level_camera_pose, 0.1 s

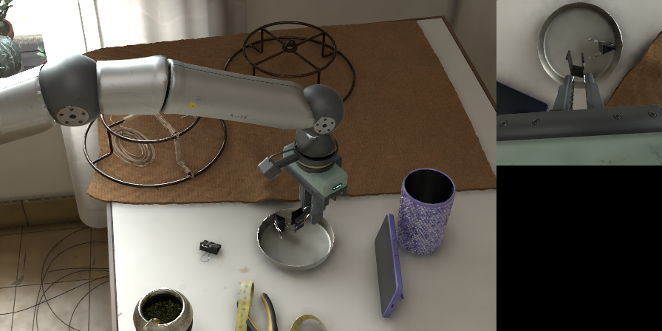R 95 1024 952, 0 100 0, -58 0 82, 15. Camera 1090, -1 69 72, 100 1 0
R524756488500600500442500582015

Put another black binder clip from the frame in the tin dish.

R524757488500600500442500582000
